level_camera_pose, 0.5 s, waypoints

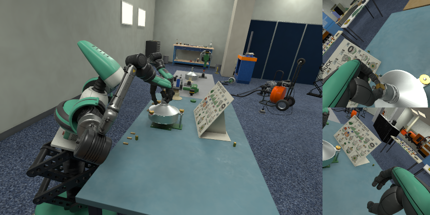R 25 282 787, 10 98 15, 90 -16 41, 36, tips 15 21 125, 23 72 126, 6 72 125, -10 40 66, -21 39 60. L 53 348 1178, 1 100 0, -79 1 61, 1, tips 15 -35 124, 16 -57 125, 7 -45 63, -10 -42 56, -22 -42 51. Base. Camera 598, 3 37 93, 100 -8 0
R506570447510598515590484541036t500500500i500500500m500500500r500500500l500500500 L513587544501600500421501561001t500500500i500500500m500500500r500500500l500500500 B500500500

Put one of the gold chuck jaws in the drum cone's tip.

L513588544501600500421501562001t502491498i501508497m500500499r500499500l501501501
